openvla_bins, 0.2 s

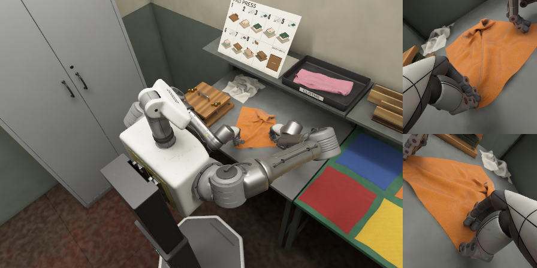R 410 39 1539, 14 63 76, -32 -70 64, 31, tips 15 27 134, 26 74 135, 7 74 135, -11 44 71. L 194 51 1558, 13 64 76, -35 75 -57, 0, tips 18 -46 135, 27 -52 135, 9 -54 136, -11 -47 60. Base. Camera 2050, -14 -64 -76

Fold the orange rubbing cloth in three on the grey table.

128 129 129 128 128 128 76 128 128 128 128 128 128 128 128 128 128 128 128 128 128 128 128 128 128 0 128 128 128 128 128 128 128 128 128 128 128 128 128 128 128
